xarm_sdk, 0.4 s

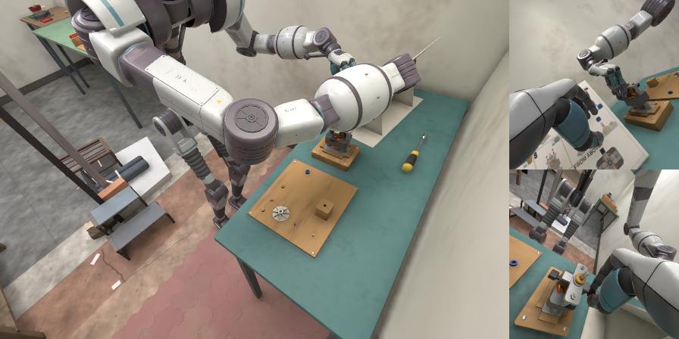R 572 237 938, -1 14 -99, -99 16 3, 2, tips 21 42 153, 24 74 155, 9 56 79. L 498 394 958, 53 -31 -79, -67 41 -61, 40, tips 21 -28 153, 30 -88 154, 6 -89 154. Base. Camera 802 -479 1524, -48 45 -76, 78 62 -12
right.set_servo_cartesian([571.6, 237.4, 937.6, 178.2, 7.8, -99.2])
right.set_gripper_position(14)
right.move_thumb(21.0, 42.3, 152.8)
right.move_index(24.1, 73.5, 155.2)
right.move_middle(8.9, 55.7, 78.7)
left.set_servo_cartesian([498.1, 394.1, 957.7, -142.1, 0.4, -121.0])
left.set_gripper_position(287)
left.move_thumb(21.2, -27.6, 153.2)
left.move_index(30.0, -87.9, 154.4)
left.move_middle(5.7, -88.6, 154.4)
base.move(0.0, 0.0, 0.0)

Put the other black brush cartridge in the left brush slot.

right.set_servo_cartesian([571.5, 235.2, 937.0, 181.1, 8.4, -99.5])
right.set_gripper_position(0)
right.move_thumb(24.9, 54.6, 148.9)
right.move_index(26.1, 59.5, 150.1)
right.move_middle(8.8, 55.8, 78.6)
left.set_servo_cartesian([498.3, 394.2, 957.5, -142.1, 0.4, -121.0])
left.move_thumb(21.4, -27.7, 153.3)
left.move_middle(5.7, -88.8, 154.5)
